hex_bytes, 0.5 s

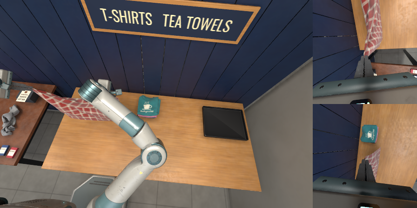R -214 690 404, 4 90 43, -9 43 -90, 2. L -683 690 450, 5 90 44, -9 44 -89, 2. Base. Camera 1970, 3 88 47, 100 -4 0

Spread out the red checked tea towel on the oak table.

8365E59668E980B7F9FFF7395E796E8E67FC806FFF800800800
